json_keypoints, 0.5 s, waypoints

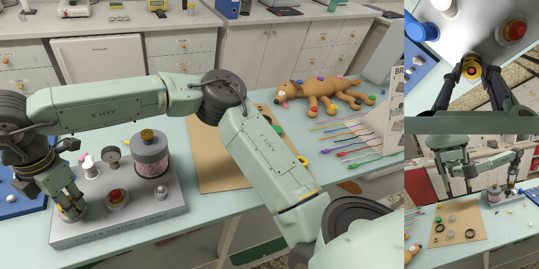R 511 451 86, 0 0 -100, -63 -77 0, 38. Base. Camera 192 255 558, 68 -24 -69, -28 -96 5
{"arm": {"points": [510.8, 450.7, 206.4, 529.1, 473.1, 86.3, 492.2, 428.0, 86.5]}, "base": [0.0, 0.0, 0.000]}

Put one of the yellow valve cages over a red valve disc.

{"arm": {"points": [510.7, 450.7, 202.8, 533.7, 479.0, 82.7, 487.1, 422.1, 82.8]}}
